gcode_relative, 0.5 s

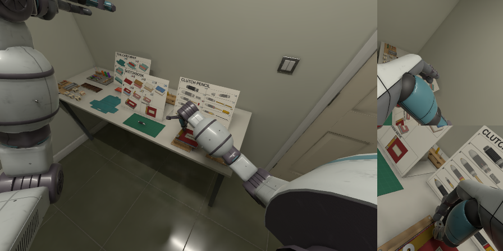R 703 -243 79, 0 1 -100, 94 -35 -1, 10, tips 22 42 152, 34 72 154, 9 73 154. L 717 18 692, 47 -83 -30, -86 -51 4, 119, tips 21 14 152, 30 -130 154, 6 -130 154. Base. Head -22 46. Camera 103 -30 749, 64 -26 -72, -38 -93 0

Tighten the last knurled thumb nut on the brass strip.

T1 G91 G1 X0.9 Y1.2 Z0.4 A0.2 B-0.2 C-38.8 S0.0
T1 M100 (middle) 0.2 -1.1 0.4
